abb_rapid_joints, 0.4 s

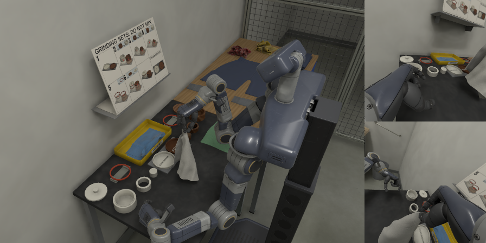R joints -31 52 -6 112 23 -112 7, 383 110 322, 4 26 -96, 62 75 23, 0, tips 15 31 124, 18 46 124, 7 44 67, -10 42 60, -21 41 54. L joints 62 18 2 86 68 -111 -28, 369 367 99, 10 -76 -64, -99 0 -15, 40, tips 15 -9 124, 15 -84 125, 7 -44 74, -10 -40 66, -21 -39 59. Torso joints 604. Base. Camera -92 982 1170, 38 -68 -63, -87 -49 1
T_ROB_R: MoveAbsJ [-30.7,51.7,-6.1,111.8,23.3,-112.1,7.2], vmax, fine, tool0;
T_ROB_R: g_MoveTo 0.0;
T_ROB_R: Set_thumb [15.0,30.6,124.2];
T_ROB_R: Set_index [17.6,45.6,123.8];
T_ROB_R: Set_middle [6.6,43.9,67.3];
T_ROB_R: Set_ring [-9.8,41.8,60.1];
T_ROB_R: Set_little [-21.1,40.7,54.2];
T_ROB_L: MoveAbsJ [62.4,17.7,2.3,86.2,67.6,-110.9,-27.7], vmax, fine, tool0;
T_ROB_L: g_MoveTo 39.7;
T_ROB_L: Set_thumb [15.0,-9.3,124.2];
T_ROB_L: Set_index [15.4,-84.3,125.3];
T_ROB_L: Set_middle [6.5,-43.7,74.2];
T_ROB_L: Set_ring [-9.7,-40.5,66.0];
T_ROB_L: Set_little [-21.2,-38.6,59.2];
Set_torso [604.0];
Set_base [0.0,0.0,0.0];

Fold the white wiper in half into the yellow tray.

T_ROB_R: MoveAbsJ [-26.4,52.5,-4.4,107.7,36.7,-111.4,-1.1], vmax, fine, tool0;
T_ROB_R: Set_thumb [15.7,35.0,123.3];
T_ROB_R: Set_index [18.0,42.3,122.6];
T_ROB_R: Set_middle [6.6,44.1,67.2];
T_ROB_R: Set_ring [-9.9,41.8,60.3];
T_ROB_R: Set_little [-20.8,40.7,53.6];
T_ROB_L: MoveAbsJ [62.4,17.7,2.3,86.3,67.6,-110.9,-27.6], vmax, fine, tool0;
T_ROB_L: g_MoveTo 39.2;
T_ROB_L: Set_thumb [14.4,-9.3,124.6];
T_ROB_L: Set_index [14.8,-83.4,125.8];
T_ROB_L: Set_middle [6.5,-43.7,74.3];
T_ROB_L: Set_ring [-9.8,-40.6,66.2];
T_ROB_L: Set_little [-20.9,-38.6,59.2];
